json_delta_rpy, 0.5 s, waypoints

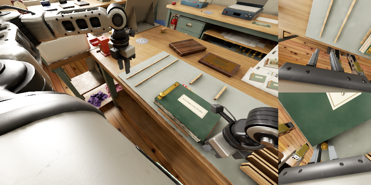R 313 -114 26, 0 1 -100, 89 -45 0, 22. L 361 341 122, 0 0 -100, -7 -100 0, 35. Base. Head 38 52. Camera 99 46 432, 49 38 -79, 62 -79 0

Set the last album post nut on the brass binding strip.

{"right": {"position": {"x": 6.1, "y": 7.1, "z": 40.7}, "rotation": {"roll": 0.0, "pitch": -0.1, "yaw": 2.0}, "grip": 0.00}, "left": {"rotation": {"roll": 0.0, "pitch": 0.0, "yaw": -0.1}}}
